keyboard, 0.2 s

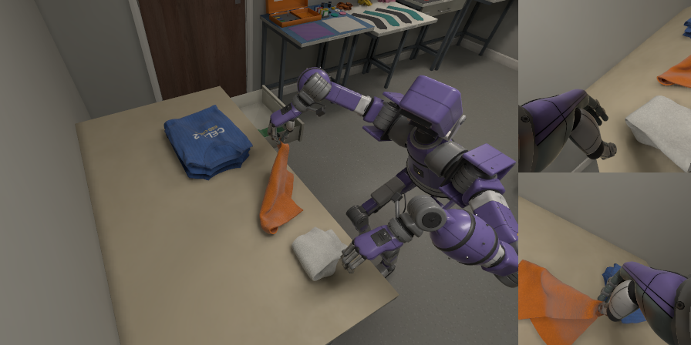R 88 688 808, 0 100 0, -99 0 -12, 0, tips 14 41 123, 21 55 125, 4 57 125, -12 50 122. L 277 749 385, -13 99 -5, 94 14 32, 43, tips 15 -18 124, 21 -76 126, 4 -76 126, -13 -76 122. Base. Camera 1697, 1 73 69, 100 -2 0

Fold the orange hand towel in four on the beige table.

R> a2 f11 w13 q2 L> x1
